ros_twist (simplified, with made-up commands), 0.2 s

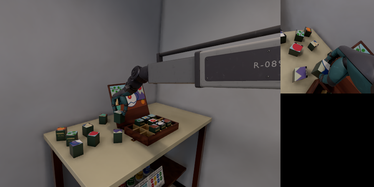R 789 227 122, 3 0 -100, 81 59 2, 37, tips 16 16 122, 24 68 123, 7 69 123, -8 29 64, -17 31 56. Base. Camera 58 418 390, 90 -38 -22, -38 -93 4

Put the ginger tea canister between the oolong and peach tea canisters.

twist: {linear: {x: -0.011, y: -0.056, z: 0.011}, angular: {x: -0.01, y: -0.04, z: -0.74}}
gripper: {position: 0.022}
thumb: {thumb_x: 0.000, thumb_y: 0.000, thumb_z: 0.000}
index: {index_x: 0.000, index_y: 0.000, index_z: 0.000}
middle: {middle_x: 0.000, middle_y: 0.000, middle_z: 0.000}
ring: {ring_x: 0.000, ring_y: 0.000, ring_z: 0.000}
little: {little_x: 0.000, little_y: 0.000, little_z: 0.000}
cmd_vel: {linear: {x: 0.000, y: 0.000}, angular: {z: 0.00}}
